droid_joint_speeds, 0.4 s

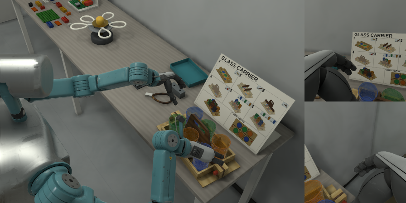R joints 48 36 -29 116 7 -102 109, 597 -299 201, 60 22 -77, 34 -94 0, 90, tips 15 -6 124, 22 99 125, 4 99 125. L joints 78 -2 -49 77 16 -86 95, 667 -49 272, 33 -52 -79, -85 -53 -1, 90, tips 15 6 124, 21 -99 125, 4 -99 125. Torso joints 260. Base. Camera 40 -683 1086, 44 57 -70, 80 -60 1

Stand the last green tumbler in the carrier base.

done
